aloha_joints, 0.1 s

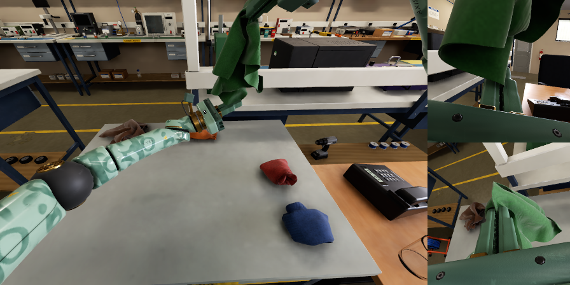R joints 112 31 -51 99 98 -104 88, 605 -104 1264, 78 38 -50, 27 -92 -28, 3. L joints 84 11 -81 57 12 43 31, 672 -102 1034, 26 -91 31, -94 -32 -15, 2. Torso joints 229. Base. Head -3 40. Camera 200 -4 1272, 76 -4 -64, -5 -100 0
[1.469, 0.188, -1.422, 0.989, 0.212, 0.753, 0.548, 0.02, 1.962, 0.540, -0.882, 1.730, 1.717, -1.820, 1.544, 0.03, 0.229, 0.000, 0.000, 0.000, -0.050, 0.700]

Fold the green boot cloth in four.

[1.431, 0.286, -1.327, 1.203, 0.297, 0.469, 0.517, 0.00, 1.920, 0.602, -0.844, 1.758, 1.735, -1.792, 1.449, 0.03, 0.229, 0.000, 0.000, 0.001, -0.050, 0.701]
